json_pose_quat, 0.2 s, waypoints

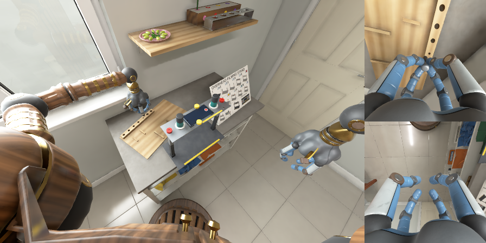R 426 -408 250, 0 0 -100, 100 2 0, 38, tips 0 -29 179, 28 0 179, 0 29 178, -28 0 179. L 669 424 113, 0 0 -100, -56 83 0, 14, tips 0 17 176, 17 1 176, 0 -17 176, -17 0 176. Base. Camera 109 16 807, 60 13 -79, 21 -98 0
{"right": {"position": [0.426, -0.408, 0.250], "rotation": [0.001, 0.700, 0.714, 0.000], "gripper": 0.038, "thumb": [0.000, -0.029, 0.179], "index": [0.028, 0.000, 0.179], "middle": [0.000, 0.029, 0.178], "ring": [-0.028, 0.000, 0.179]}, "left": {"position": [0.669, 0.424, 0.113], "rotation": [0.001, -0.294, 0.956, -0.002], "gripper": 0.014, "thumb": [0.000, 0.017, 0.176], "index": [0.017, 0.001, 0.176], "middle": [0.000, -0.017, 0.176], "ring": [-0.017, 0.000, 0.176]}, "base": [0.000, 0.000, 0.000]}

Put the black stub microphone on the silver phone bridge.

{"right": {"position": [0.426, -0.409, 0.250], "index": [0.029, 0.000, 0.178], "middle": [0.000, 0.028, 0.178], "ring": [-0.028, 0.000, 0.178]}, "left": {"position": [0.658, 0.387, 0.123], "rotation": [0.000, -0.298, 0.955, -0.002], "gripper": 0.000, "thumb": [0.000, -0.005, 0.162], "index": [-0.015, 0.000, 0.152], "middle": [0.000, 0.016, 0.152], "ring": [0.016, 0.000, 0.151]}}
